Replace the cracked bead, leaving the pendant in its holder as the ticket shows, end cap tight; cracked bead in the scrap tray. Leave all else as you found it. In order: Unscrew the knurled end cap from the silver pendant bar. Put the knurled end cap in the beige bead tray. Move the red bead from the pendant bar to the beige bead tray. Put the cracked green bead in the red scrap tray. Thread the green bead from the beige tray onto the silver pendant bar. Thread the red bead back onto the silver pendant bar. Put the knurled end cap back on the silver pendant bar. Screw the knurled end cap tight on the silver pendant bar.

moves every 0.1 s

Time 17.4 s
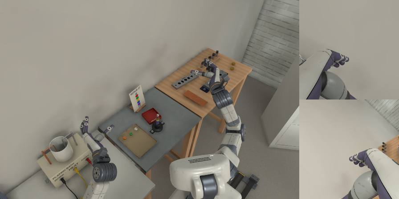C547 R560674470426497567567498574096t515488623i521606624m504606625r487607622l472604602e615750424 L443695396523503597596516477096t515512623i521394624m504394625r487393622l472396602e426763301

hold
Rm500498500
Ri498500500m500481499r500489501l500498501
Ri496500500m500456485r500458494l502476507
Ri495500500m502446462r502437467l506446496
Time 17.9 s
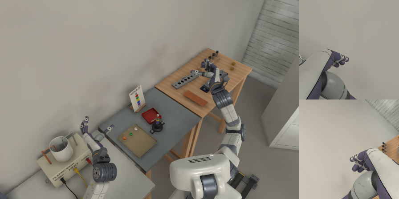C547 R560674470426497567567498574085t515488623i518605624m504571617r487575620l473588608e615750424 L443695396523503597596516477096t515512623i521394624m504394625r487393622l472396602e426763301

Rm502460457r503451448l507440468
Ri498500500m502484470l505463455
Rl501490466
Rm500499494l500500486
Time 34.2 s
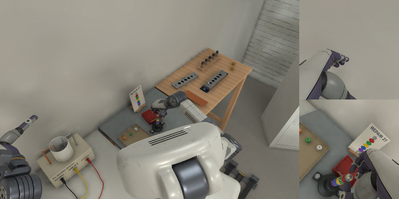C547 R510750452500600499426501568012t518528607i517566608m506543574r490541566l479539559e581709376 L402623347502503600599516497096t515512623i521394624m504394625r487393622l472396602e405691251

R500500499500555500500
R500501499501557500500
R500501499500559500500
R499500499500560499500
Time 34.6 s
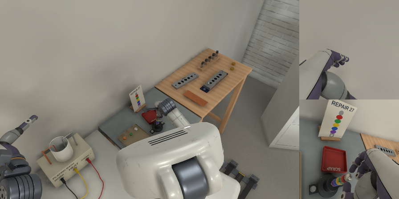C547 R511750451499600500495500600012t518528607i517566608m506543574r490541566l479539559e566722365 L402623347502503600599516497096t515512623i521394624m504394625r487393622l472396602e405691251

R499500498499560499500
R499501498499560499500
R498501498499560499500
R497500498499559499500
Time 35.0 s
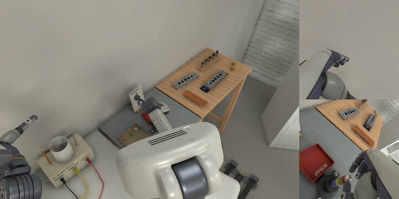C547 R511750451499600500569500572012t518528607i517566608m506543574r490541566l479539559e540728365 L402623347502503600599516497096t515512623i521394624m504394625r487393622l472396602e405691251

R497500498499560499500
R498501498499559499500
R498500500499559499500e434473523
R498500500499559499500e425462522
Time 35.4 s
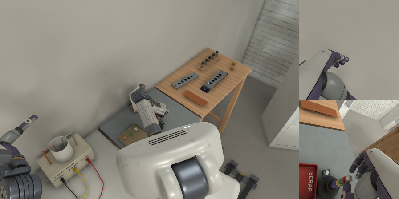C547 R511750451500600501600500500013t518528607i517566608m506543574r490541566l479539559e515721372 L402623347502503600599516497096t515512623i521394624m504394625r487393622l472396602e405691251

R496500499498555500500e429454524
R494500497498536500500e456465518
Re482483509
hold
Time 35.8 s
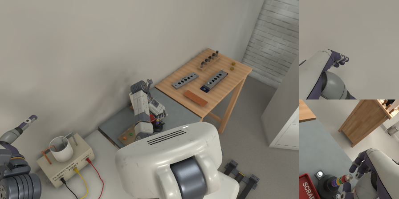C547 R509750450500600500591500459013t518528607i517566608m506543574r490541566l479539559e496709378 L401623347502503600599515497096t515512623i521394624m504394625r487393622l472396602e405691251

R500500500500500500500
hold
hold
Rt500505500i501495500
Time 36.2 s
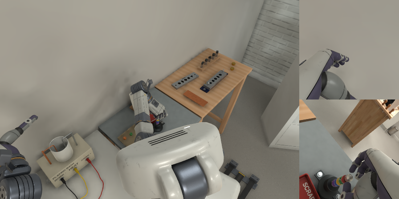C547 R509750450500600500591500459012t518528607i517566608m506543574r490541566l479539559e496709379 L402623347502503600599516497096t515512623i521394624m504394625r487393622l472396602e405691251

R500500500
Ri501494500
Ri501494500
Rt500501500
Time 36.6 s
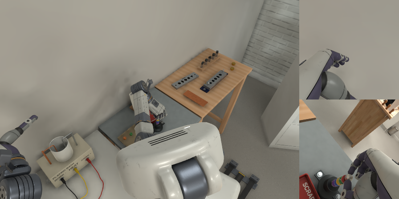C547 R510750450500600500591500459005t518532607i519560609m506543574r490541566l479539559e496709379 L402623347502503600599516497096t515512623i521394624m504394625r487393622l472396602e405691251

Rt500499499i500498499
Rt500502497i500497497m500500498r500500498l500501498
Rt501506496i501495496m500500497r500500497l501500497
R501500500500488500500m500500497l501500497
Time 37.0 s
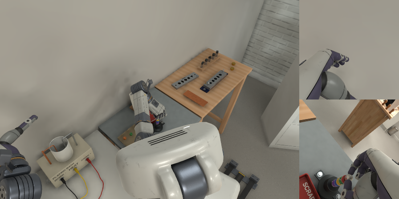C547 R510750450500600500592500460004t518533605i519559608m506543572r490541564l479539557e496709379 L402623347502503600599516497096t515512623i521394624m504394625r487393622l472396602e405691251

R501500500500468500500t500506498i501493497m500500497r500500497l501501498
R501500500500451500500m500500497r500500497l501500498
R501500500500444500500m500500497r500500497l500500498
R501500500500442500500m500500497r500500497l500500498
